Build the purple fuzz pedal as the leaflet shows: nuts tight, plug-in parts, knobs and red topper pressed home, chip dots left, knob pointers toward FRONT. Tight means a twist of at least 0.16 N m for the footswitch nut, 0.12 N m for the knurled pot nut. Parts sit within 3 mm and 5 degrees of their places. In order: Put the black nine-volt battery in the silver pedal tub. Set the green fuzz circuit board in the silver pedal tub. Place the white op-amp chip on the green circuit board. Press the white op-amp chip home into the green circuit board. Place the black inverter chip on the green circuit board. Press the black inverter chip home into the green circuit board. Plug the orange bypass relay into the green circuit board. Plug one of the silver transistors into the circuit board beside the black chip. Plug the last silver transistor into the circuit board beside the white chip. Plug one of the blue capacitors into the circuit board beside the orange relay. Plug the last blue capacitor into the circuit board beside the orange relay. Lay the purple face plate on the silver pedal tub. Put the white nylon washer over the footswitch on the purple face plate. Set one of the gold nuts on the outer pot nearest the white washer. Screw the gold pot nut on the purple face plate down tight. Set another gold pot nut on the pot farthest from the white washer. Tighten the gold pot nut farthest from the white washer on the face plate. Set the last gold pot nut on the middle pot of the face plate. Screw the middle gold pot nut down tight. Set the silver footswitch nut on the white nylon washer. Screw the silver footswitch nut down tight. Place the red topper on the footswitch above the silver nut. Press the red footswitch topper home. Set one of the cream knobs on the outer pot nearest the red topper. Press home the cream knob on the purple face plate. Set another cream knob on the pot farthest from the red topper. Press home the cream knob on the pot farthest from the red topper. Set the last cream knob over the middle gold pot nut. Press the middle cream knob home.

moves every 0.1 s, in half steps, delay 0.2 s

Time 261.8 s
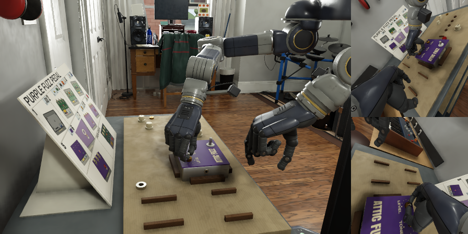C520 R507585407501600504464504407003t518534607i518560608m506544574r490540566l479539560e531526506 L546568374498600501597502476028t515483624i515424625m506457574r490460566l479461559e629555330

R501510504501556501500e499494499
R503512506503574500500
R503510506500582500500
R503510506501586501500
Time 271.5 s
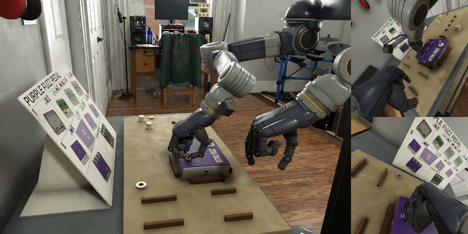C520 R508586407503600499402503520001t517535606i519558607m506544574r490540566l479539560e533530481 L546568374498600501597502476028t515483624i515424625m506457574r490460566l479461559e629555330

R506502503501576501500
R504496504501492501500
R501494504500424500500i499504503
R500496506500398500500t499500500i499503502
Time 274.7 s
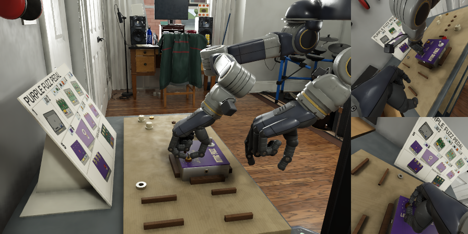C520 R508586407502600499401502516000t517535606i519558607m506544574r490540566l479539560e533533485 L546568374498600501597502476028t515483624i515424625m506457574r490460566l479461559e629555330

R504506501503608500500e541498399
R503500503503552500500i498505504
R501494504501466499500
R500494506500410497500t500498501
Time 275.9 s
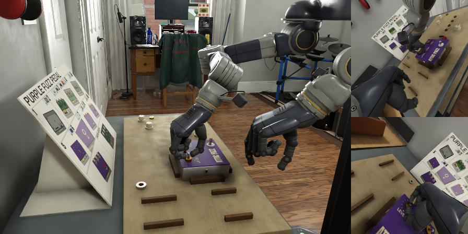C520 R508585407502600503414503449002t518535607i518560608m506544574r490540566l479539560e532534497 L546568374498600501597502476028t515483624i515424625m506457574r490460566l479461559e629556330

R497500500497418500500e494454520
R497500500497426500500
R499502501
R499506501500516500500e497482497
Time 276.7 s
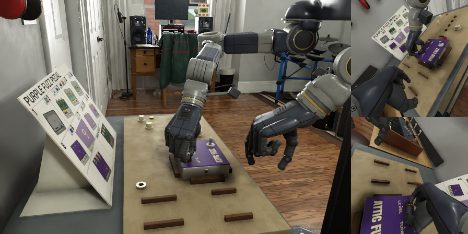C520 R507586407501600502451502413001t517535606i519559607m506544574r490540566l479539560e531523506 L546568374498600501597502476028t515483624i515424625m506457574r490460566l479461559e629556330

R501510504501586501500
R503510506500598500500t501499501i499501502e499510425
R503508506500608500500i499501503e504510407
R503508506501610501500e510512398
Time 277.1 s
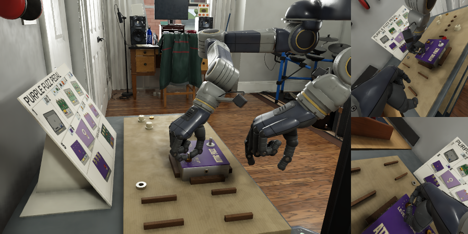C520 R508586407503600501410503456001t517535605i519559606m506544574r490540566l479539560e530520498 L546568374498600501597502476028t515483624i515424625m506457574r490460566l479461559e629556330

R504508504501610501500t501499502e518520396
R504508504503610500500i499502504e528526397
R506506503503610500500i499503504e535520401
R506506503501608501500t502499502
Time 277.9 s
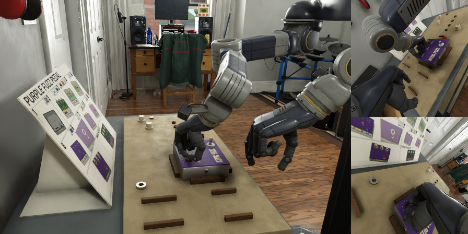C520 R508585407502600499435502576002t518535607i518559608m506544574r490540566l479539560e538525463 L546568374498600501597502476028t515483624i515424625m506457574r490460566l479461559e629556329

R500496503500392500500t499501499i500499499
R500496500500394500500i501498498
R500498500500394500500i501497498
R500498500499394499500e496494593
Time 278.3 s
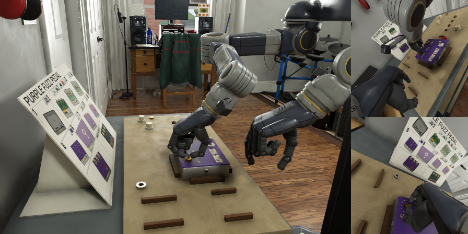C520 R508585407503600500400503507003t518535607i518561610m506544574r490540566l479539560e531522481 L546568374498600501597502476028t515483624i515424625m506457574r490460566l479461559e629556329

R499498501499400499500i500499499
R499498501500410500500e504490558
R500500500499416499500e501466533
R499500499499424499500e500466517
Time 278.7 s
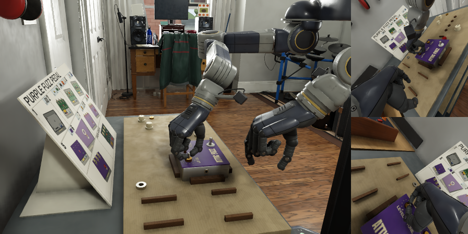C520 R508585407502600503424503435001t518535607i518559608m506544574r490540566l479539560e530521500 L546568374498600501597502476028t515483624i515424625m506457574r490460566l479461559e629556329

R497500500497432500500
R499502499497438500500
R500506503500478500500
R503508503500528500500e497472491
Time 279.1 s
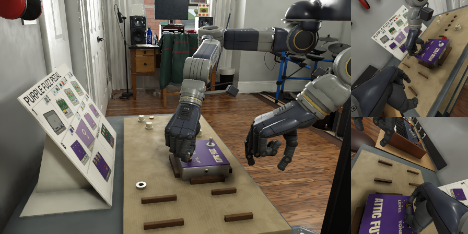C520 R507585407501600503470503405001t518535607i518559608m506544574r490540566l479539560e530518505 L546568374498600501597502476028t515483624i515424625m506457574r490460566l479461559e629556330

R503510503501556501500e496440482
R503510506501564501500t500499500e497448477
R503510506500568500500e498470466
R501508504500570500500t501498501i499501502e498488460
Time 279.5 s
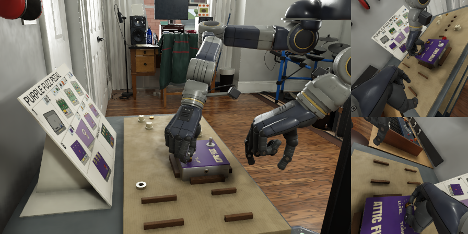C520 R507586407501600503451503413000t517536606i519558607m506544574r490540566l479539560e530514504 L546568374498600501597502476028t515483624i515424625m506457574r490460566l479461559e629555330

R501508504501576501500i499502503e498500449
R503508506501592501500e499506431
R503508506501604501500t502498502e504510412
R503508506501608501500i499503503e510518404
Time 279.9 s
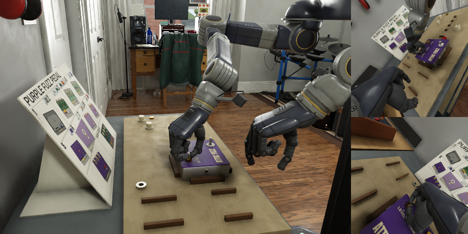C520 R508586407503600501412503452000t517535605i519558606m506544574r490540566l479539560e530509497 L546568374498600501597502476028t515483624i515424625m506457574r490460566l479461559e629556330

R504508504501610501500i499504504e517522403
R504508504501610501500t502498503e522530400
R506508503501608501500e529538407
R504506501503608500500e538538410
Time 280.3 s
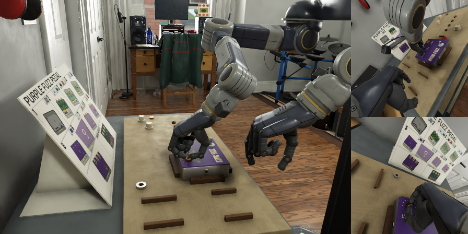C520 R508586407503600499405503530001t517535605i519558606m506544574r490540566l479539560e532512478 L546568374498600501597502476028t515483624i515424625m506457574r490460566l479461559e629556330

R504504501503592500500i498505504
R506504503501552501500i498505504
Ri498505504
hold
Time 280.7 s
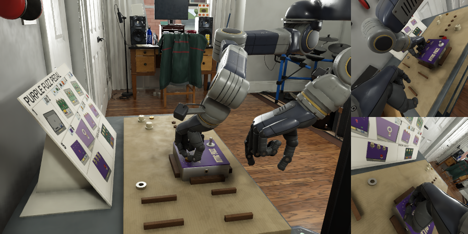C520 R508586407502600498447502585001t518535607i518558607m506544574r490540566l479539560e539518460 L546568374498600501597502476028t515483624i515424625m506457574r490460566l479461559e629556330

Rt500498502i498505504
R503504503500484500500t500492502i498511503
R500498503500444500500t499491502i497512503e478478541
R499494504500410500500t499491501i498512502
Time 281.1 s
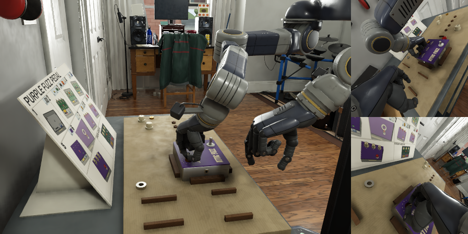C520 R508585407501600498448502585002t519535607i518559608m506544574r490540566l479539560e539519459 L546568374498600501597502476028t515483624i515424625m506457574r490460566l479461559e629556330

R497492506501398501500t499499499i500502499e469466580
R500496503500398500500t499503498i501495497e475468583
R501498501500398500500
R500498500500396500500e485484593
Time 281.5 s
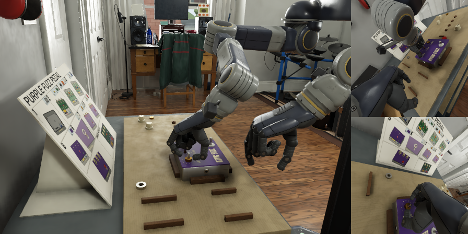C520 R508585408503600500406502535015t518526608i517570610m506544574r490540566l479539560e533513472 L546568374498600501597502476028t515483624i515424625m506457574r490460566l479461559e629556330

R499504501499396499500 Le504494501
R499508501499402499500i500499500
R500508500497414500500e499504562
R500508500499422499500e502498545
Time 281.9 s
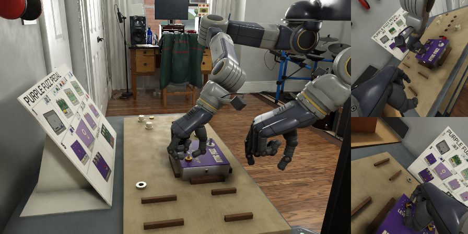C520 R508586407503600503409503459010t517529607i517565608m506544574r490540566l479539560e530509491 L546568374498600501597502476028t515483624i515424625m506457574r490460566l479461559e629555329

R497504500500442500500e502498528
R497500500499474501500
hold
hold
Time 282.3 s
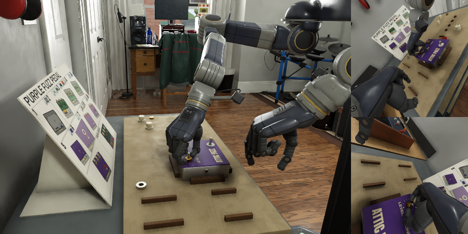C520 R507587407501600503440503420010t517529607i518565608m506544574r490540566l479539560e530509501 L546568374498600501597502476028t515483624i515424625m506457574r490460566l479461559e629555329

hold
R504498501500502500500t500504500i500496500
R506498503500508500500i500495500
R503500503500526500500i501495500
R503500503500546500500t500503500i500499500
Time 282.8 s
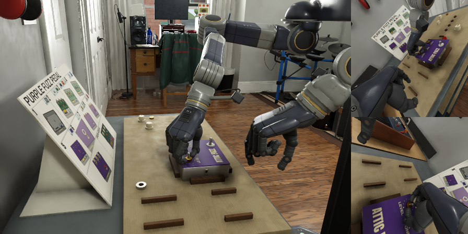C520 R508587407501600503439503421007t517531607i518563608m506544574r490540566l479539560e530509501 L546568374498600501597502476028t515483624i515424625m506457574r490460566l479461559e629555329

R501500504500556500500t501507495i502491495m500500499r500500498l500500499e499492467
R501500504499560501500t503517489i504482488m500500497r500500497l500500497
R501500504499562501500t505524484i506475482r500500497l501500497
R503498503500560500500t505524485m500500497r500500497e502506448
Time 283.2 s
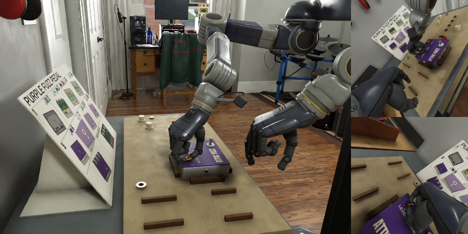C520 R508587407502600502416503446005t516533606i518561608m506544573r490541565l479539559e530508497 L546568374498600501597502476028t515483624i515424625m506457574r490460566l479461559e629555329

R503498503500560500500t505525484i506474482m500500497r500500497l501501498
R503500503500562500500i506475481m500500497r500500497l501501498
R503500503500562500500m500500497r500500497l500500498e508512445
R503500503500556500500m500500497r500500497l500500498
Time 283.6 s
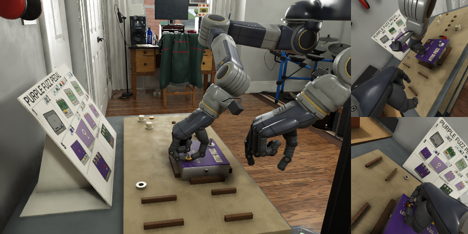C520 R508587407502600500401502489004t516533606i518561609m507544569r490540561l479540555e530509487 L546568374498600501597502476028t515483624i515424625m506457574r490460566l479461559e629555329

R503500503501534501500
R503500503500512500500t506525483m500500497r500501498l500501498
hold
hold
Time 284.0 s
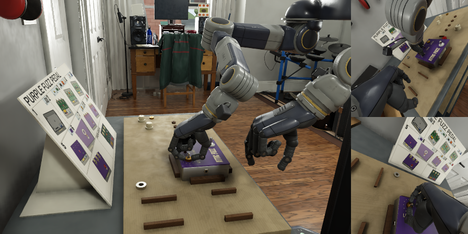C520 R508587407502600500402502521004t515534606i518561609m507544566r491540558l479540553e532511477 L546568374498600501597502476028t515483624i515424625m506457574r490460566l479461559e629555329

Rt504514493i503485492
Rt499500500i500499500m500500501r500499501l500500501
R501500501500500500500t498498500i498501500
Rt498497500i496503500
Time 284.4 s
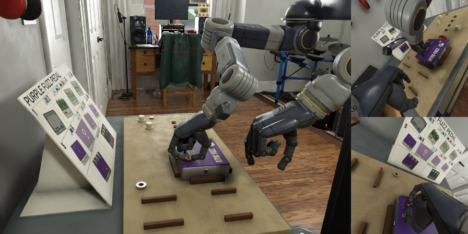C520 R508587408502600500402502522004t517533607i523560609m507544564r491541558l479541552e532511477 L546568374498600501597502476028t515483624i515424625m506457574r490460566l479461559e629555329

Rt500496501i499504500
Rt500497500i499503500
Rt500500499i499503500
Rt500501499i498503500
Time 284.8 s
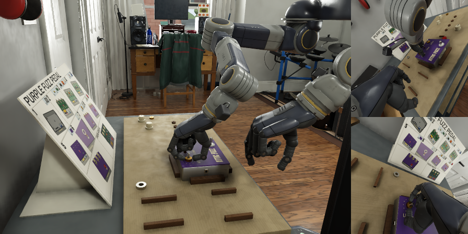C520 R508587408502600500402502522009t514530607i519563609m507544565r491540559l478541553e532511477 L546568374498600501597502476028t515483624i515424625m506457574r490460566l479461559e629555330

R501500501500476500500
R500500500500436500500e491484551
R499500501500408500500
R500500503499400499500i500500501e492488586
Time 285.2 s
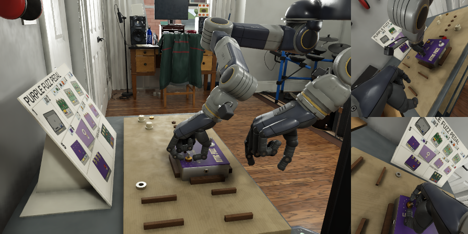C520 R508587407502600501400502508010t515530606i517566608m507544565r491540559l478541553e531511479 L546568374498600501597502476028t515483624i515424625m506457574r490460566l479461559e629555330

R501500501499406499500
R503500500500418500500e501492555
R504500499499426499500i500500501e502490537
R500500500499450499500
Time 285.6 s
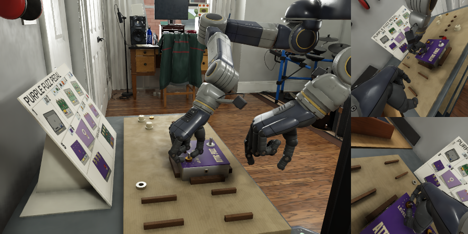C520 R508587408502600502419503441010t514530606i517566608m507544565r491540559l478541553e530508495 L546568374498600501597502476028t515483624i515424625m506457574r490460566l479461559e630555330

R499500501500478500500
R501500501i500501501
hold
Rt503501500i500498500m500500506r500500504l500499504
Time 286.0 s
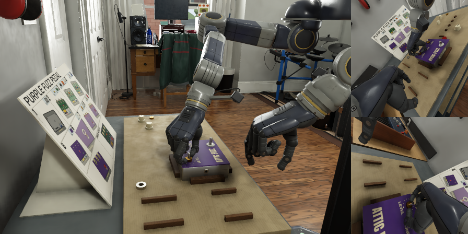C520 R508587407501600503441503419010t514530606i518565609m507544565r491540559l478541553e530507501 L546568374498600501597502476028t515483624i515424625m506457574r490460566l479461559e630555330

R501500501500502500500t503504500i501494499m500500509r499500508l500498507
R501500501500504500500
R501500501500520500500i501494499
R503498503500542500500t501504498i501494497r500501500l501501500
R503500503499554501500t502515492i503485491m500500498r500500497l501501498e500490466
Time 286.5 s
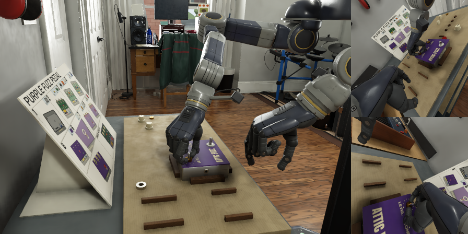C520 R508587407502600503440503420005t517532606i518561608m507543573r490540565l478539559e530507501 L546568374498600501597502476028t515483624i515424625m506457574r490460566l479461559e630555330

R503500503500558503500t504523485i505478483m500500497l501500497
R503498503501562501500t505525484i505477482m500500497r500500497l501500497
R500500503500562500500t507526484i506475482m500500497r500500497e501508452
R501500504500562500500t507526483m500500497r500500497l501500498
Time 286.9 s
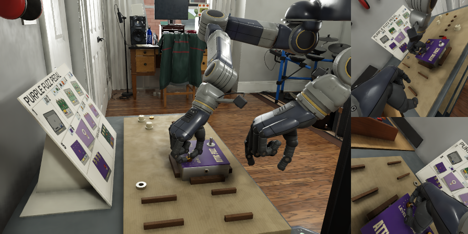C520 R508587407502600502415503447005t515533606i518561608m507544572r490540564l479539558e530505494 L546568374498600501597502476028t515483624i515424625m506457574r490460566l479461559e629555329

R503500503500562500500m500500497r500500497l500500498e506506446
R504500501500560500500m500500497l500500498
R504500501500560500500t509526482m500500497r500501497l500500498
R503500503500542500500
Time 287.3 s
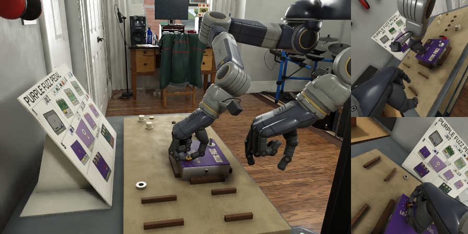C520 R508587408503600501400503491004t513533606i519560608m507544568r490540560l479539555e531507484 L546568374498600501597502476028t515483624i515424625m506457574r490460566l479461559e629555329

R503500503500518500500m500500497r500501498l500501498
hold
hold
Rt508518489i503483489m500501500r500501499
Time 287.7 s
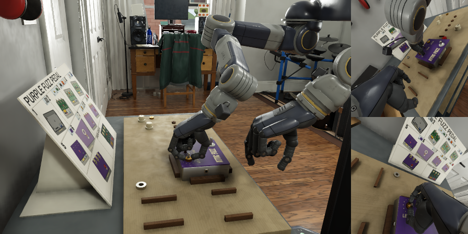C520 R508587407503600500402503521003t511534607i519560608m507544565r490541558l479540552e532509477 L546568374498600501597502476028t515483624i515424625m506457574r490460566l479461559e629555329

Rt502505498i501495498m500500501r500500501
Rt500499500i500501500r500500501l500500501
Rt500497500i500502500
Rt500495502i499504500
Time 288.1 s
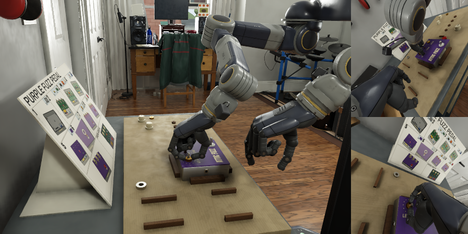C520 R508587408503600500402503522004t511534606i519560609m507544564r490541557l478540552e532509476 L546568374498600501597502476028t515483624i515424625m506457574r490460566l479461559e629555329

R501500501t500496500
Ri500503500
Ri500502500
R501498501500488500500i500502500e499494507
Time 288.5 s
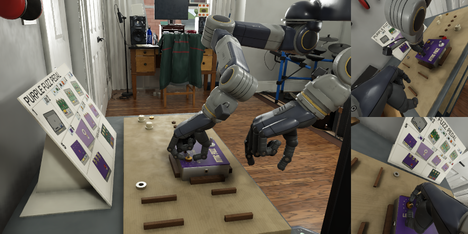C520 R508587408503600500402503522010t511529607i518563608m507544564r490541558l478540553e532509476 L546568374498600501597502476028t515483624i515424625m506457574r490460566l479461559e629555329

R499498501500450500500
R497500503500414500500e488484573
R500500503500400500500t503500500m500499504r500499503l501499502e490484585
R501498501499402499500e495492578
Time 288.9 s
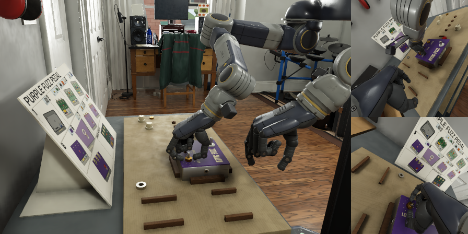C520 R508587407503600501400503496011t511529606i518566608m507544564r490541558l478540553e531508480 L546568374498600501597502476028t515483624i515424625m506457574r490460566l479461559e629555329

R503498500499414499500i499499500l500500502e499496562
R503500500499424499500m500500502r500500501l500500502e502490542
R500498500499440501500t501500500m500500502r500500502
R499498501499470501500
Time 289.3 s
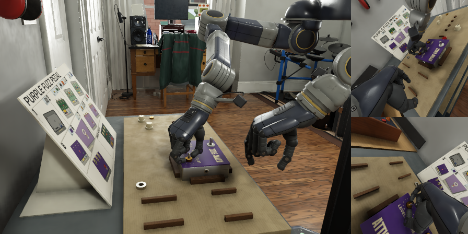C520 R508587407502600503426504433011t514529606i518565608m507543568r490540561l478540555e530505496 L546568374498600501597502476028t515483624i515424625m506457574r490460566l479461559e630555330

Rt501501500m500501503r500500502l500500502
Rt502501500m500501503r500500502
Rm500500503r500500502
Rt502505500i501495500m500500503r500500503l501500502
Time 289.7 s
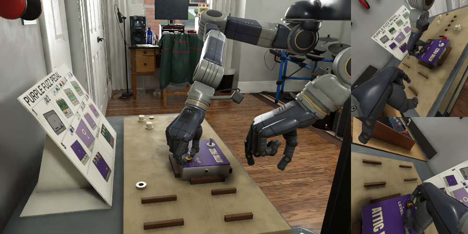C520 R507587407501600503441503420010t515529606i517565608m507543571r490540563l478539557e530505500 L546568374498600501597502476028t515483624i515424625m506457574r490460566l479461559e629555329

R503500503500502500500
R504498501500514500500i501495500
R504498501500536500500t500501498i500497498e500488477
R503500503500552500500t501511493i502487492m500500497r500500498l500500498
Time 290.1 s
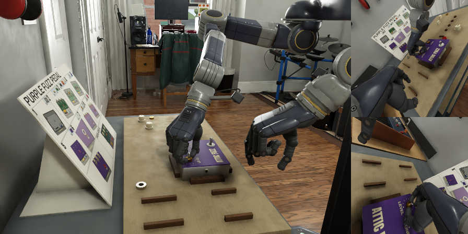C520 R508587407502600503439503421006t517532607i518562608m507543574r490540566l479539559e530505500 L546568374498600501597502476028t515483624i515424625m506457574r490460566l479461559e629555329

R503500503500558500500t503521487i504479485r500500497
R503498503499560501500t504524486i505477484m500500497l500500497e501500458
R503498503500560503500t506525485i506476483m500500497r500500497
R503500503501562501500t507525484m500500497r500500497l501501498e505502445
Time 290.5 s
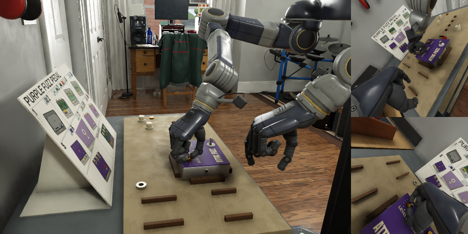C520 R508587408503600502414503450004t515533605i519560607m507544572r490540564l479539557e530504494 L546568374498600501597502476028t515483624i515424625m506457574r490460566l479461559e629555329

R503500503500562500500i505475482m500500497l501501498
R504500504500562500500m500500497r500500497l500501498
R503500506500562500500e509512446
R503502506500550500500t510525483i505475481m500500497r499500497l500500498
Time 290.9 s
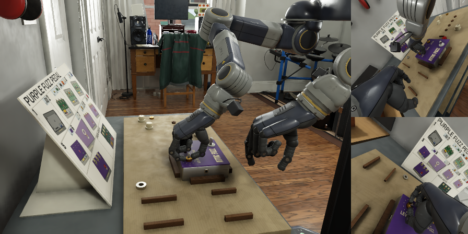C520 R508587407502600500400502493004t512534606i519561609m507544568r491540561l479540555e531504484 L546568374498600501597502476028t515483624i515424625m506457574r490460566l479461559e629555329

R503502506500526500500
Rt512525482m500501497r500501498l500501498
hold
R503502506501502499500
